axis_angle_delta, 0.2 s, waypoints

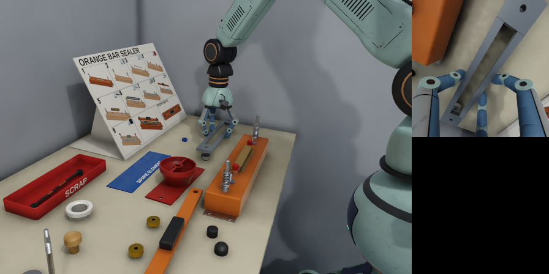R 478 -158 41, -3 0 -100, 99 15 -3, 48, tips 0 -39 147, 22 18 145, -22 18 144. Base. Camera 51 748 437, 42 -82 -38, -88 -48 7

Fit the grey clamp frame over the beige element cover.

position: 0.0 0.0 1.2; rotation: 0.20 0.98 -0.06 0.1; gripper: 3.3; thumb: 0.0 1.7 -0.5; index: -0.5 -0.9 -0.3; middle: 0.6 -1.0 -0.3
base: 0.0 0.0 0.0
